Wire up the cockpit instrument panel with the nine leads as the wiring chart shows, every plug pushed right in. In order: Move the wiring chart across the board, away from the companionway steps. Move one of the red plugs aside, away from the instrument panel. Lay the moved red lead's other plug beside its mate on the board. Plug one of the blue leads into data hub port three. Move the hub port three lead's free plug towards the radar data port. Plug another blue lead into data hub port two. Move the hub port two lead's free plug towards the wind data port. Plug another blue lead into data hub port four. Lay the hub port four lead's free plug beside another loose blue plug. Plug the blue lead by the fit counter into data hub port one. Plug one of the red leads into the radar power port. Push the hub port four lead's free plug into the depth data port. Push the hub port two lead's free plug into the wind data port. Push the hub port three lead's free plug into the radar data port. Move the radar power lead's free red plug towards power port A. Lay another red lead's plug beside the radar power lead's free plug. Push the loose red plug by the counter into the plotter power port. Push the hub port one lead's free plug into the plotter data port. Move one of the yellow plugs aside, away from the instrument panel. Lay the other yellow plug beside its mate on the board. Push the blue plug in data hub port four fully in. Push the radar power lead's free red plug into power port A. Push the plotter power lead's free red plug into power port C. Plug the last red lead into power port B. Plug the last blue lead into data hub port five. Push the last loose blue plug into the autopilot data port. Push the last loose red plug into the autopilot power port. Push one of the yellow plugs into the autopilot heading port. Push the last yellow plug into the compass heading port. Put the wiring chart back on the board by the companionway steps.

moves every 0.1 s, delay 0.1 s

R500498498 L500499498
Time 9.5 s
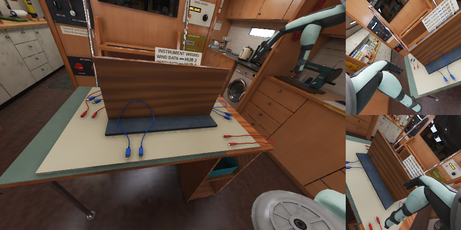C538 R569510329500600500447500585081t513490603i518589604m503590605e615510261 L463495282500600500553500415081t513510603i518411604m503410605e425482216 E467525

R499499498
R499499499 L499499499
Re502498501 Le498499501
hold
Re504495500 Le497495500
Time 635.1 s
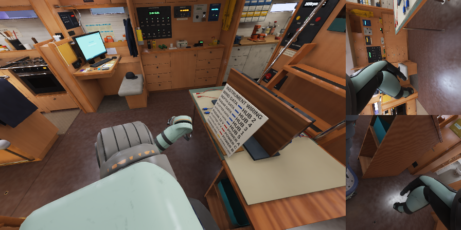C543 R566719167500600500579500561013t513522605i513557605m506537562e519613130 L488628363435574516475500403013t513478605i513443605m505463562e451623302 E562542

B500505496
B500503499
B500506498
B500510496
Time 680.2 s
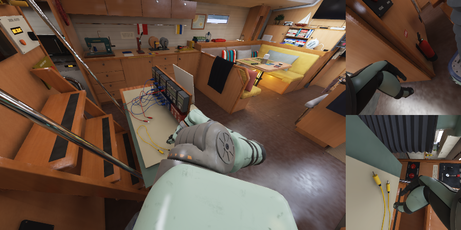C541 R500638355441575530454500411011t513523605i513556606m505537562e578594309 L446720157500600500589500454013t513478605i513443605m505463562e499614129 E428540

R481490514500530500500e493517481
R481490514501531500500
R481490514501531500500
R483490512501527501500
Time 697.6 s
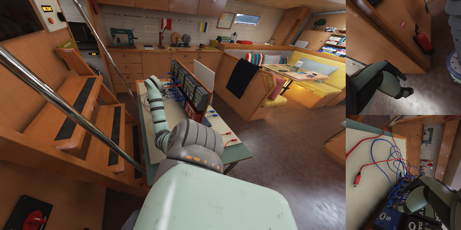C542 R498605417564574521469500595013t513521605i513557606m506537562e500613331 L452719155500600500588500453013t513479605i513443605m505463562e505613128 E428540

hold
hold
R498503498500504500500t500501500i500499500
R494508496500509500500t500506499i500495499
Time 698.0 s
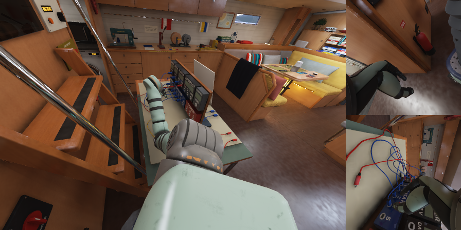C542 R498605417564574521469500595013t513521605i513557606m506537562e499613331 L452719155500600500588500453013t513479605i513443605m505463562e504613128 E428540

R489516494499515500500t500502500i500498500
R485522492500521500500
R482527490500525500500
R482530490500526500500
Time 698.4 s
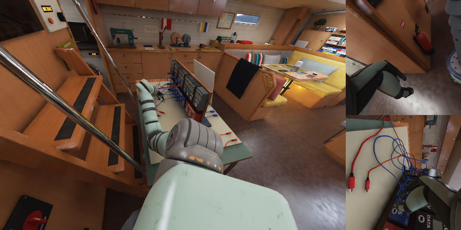C542 R493614413567574502496500600009t513524605i513555605m506536562e492612329 L452719155500600500588500453013t513479605i513443605m505463562e505613128 E428540

R484530490500524500500
R487529492500520500500
R491526494501513500500
R495523496501507500500
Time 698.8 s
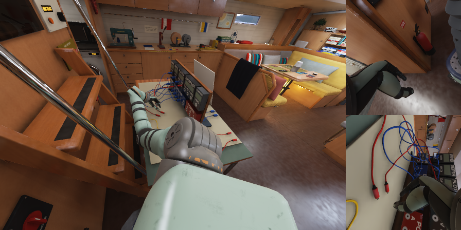C542 R486628409564574480530500596010t513524605i513555605m506536562e481606328 L452719155500600500588500453013t513479605i513443605m505463562e505613128 E428540

R499516498
R501509499
R501504500500500501500
hold
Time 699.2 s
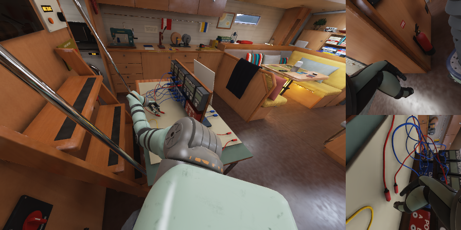C542 R485635408564574478533500594010t513524605i513555605m506536562e480606329 L452719155500600500588500453013t513478605i513443605m505463562e505613128 E428540

hold
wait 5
R502498499
hold
hold
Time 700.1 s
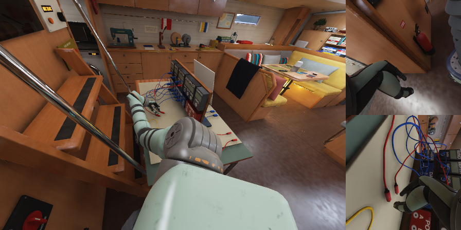C542 R486635408563574478533500594010t513524605i513555605m506536562e480606329 L452719155500600500588500453013t513479605i513443605m505463562e505613128 E428540

hold
R500504500
R499509500500501500500
R499512499
R500514499
